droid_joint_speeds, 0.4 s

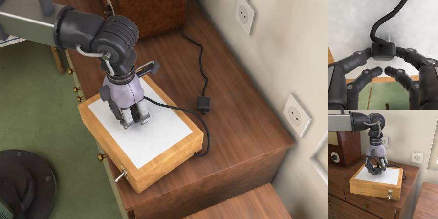R joints 87 107 107 0 -90 36, 91 -693 108, 0 0 -100, -54 -84 0, 31, tips 18 -23 146, 18 24 146, -18 9 143, -18 -9 143. Torso joints 883. Camera -339 -974 854, 53 23 -82, 39 -92 -1

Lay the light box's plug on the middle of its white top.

[0.00, 0.001, 0.001, -0.01, -0.01, 0.00, 0.87, 0.000, 0.000, 0.000, 0.000, 0.003, 0.002, 0.000, 0.000, 0.000, 0.000, -0.002, 0.001, 0.004]
